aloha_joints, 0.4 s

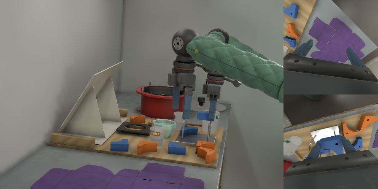R joints 123 44 -105 122 -66 84 -82, 602 -118 142, 0 0 -100, 40 92 0, 65. L joints 112 39 -91 89 106 -103 51, 824 198 234, 0 0 -100, 0 100 0, 110. Torso joints 457. Base. Camera 1236 1571 576, -20 -96 -21, -98 19 7
[1.948, 0.680, -1.589, 1.547, 1.857, -1.790, 0.896, 1.00, 2.154, 0.761, -1.841, 2.137, -1.156, 1.474, -1.436, 0.59, 0.457, 0.000, 0.000, 0.000]

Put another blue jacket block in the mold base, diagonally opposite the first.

[1.949, 0.681, -1.589, 1.548, 1.857, -1.791, 0.896, 1.00, 2.149, 0.761, -1.844, 2.140, -1.160, 1.469, -1.434, 0.50, 0.456, 0.000, 0.000, 0.000]
